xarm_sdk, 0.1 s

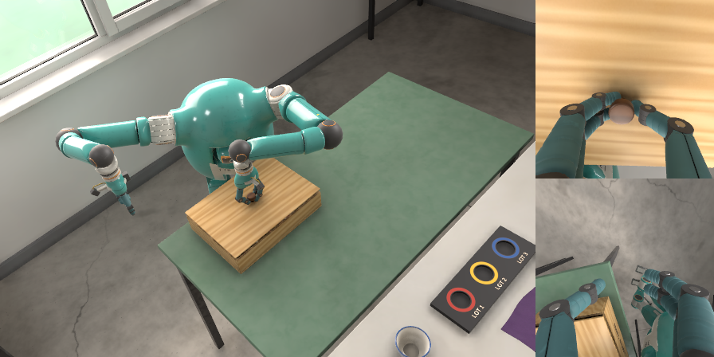R 358 -389 190, 0 0 -100, -94 -34 0, 54, tips 0 -36 145, 12 35 146, -12 35 146. L 404 22 112, -1 0 -100, 47 -88 0, 13, tips 0 15 143, 12 -13 145, -12 -17 145. Base. Camera 1526 -9 1368, -69 6 -72, 23 97 -13
right.set_servo_cartesian([358.3, -389.5, 190.5, -179.9, 0.2, -70.2])
right.set_gripper_position(361)
right.move_thumb(0.0, -35.9, 145.1)
right.move_index(11.5, 34.8, 146.1)
right.move_middle(-11.5, 34.7, 146.3)
left.set_servo_cartesian([404.3, 22.2, 112.0, -180.0, 0.3, 28.1])
left.set_gripper_position(89)
left.move_thumb(0.0, 15.4, 143.4)
left.move_index(11.5, -13.3, 144.8)
left.move_middle(-11.5, -16.7, 145.1)
base.move(0.0, 0.0, 0.0)

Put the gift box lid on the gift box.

right.set_servo_cartesian([357.9, -389.4, 190.4, -179.9, 0.2, -70.2])
right.set_gripper_position(364)
right.move_thumb(0.0, -35.4, 145.2)
right.move_index(11.5, 35.1, 146.1)
right.move_middle(-11.5, 35.0, 146.3)
left.set_servo_cartesian([404.4, 22.3, 107.4, -179.8, 0.6, 28.0])
left.set_gripper_position(0)
left.move_thumb(0.0, -6.7, 132.1)
left.move_index(11.5, 2.5, 138.0)
left.move_middle(-11.5, 5.1, 136.2)
base.move(-0.1, 0.0, 0.0)
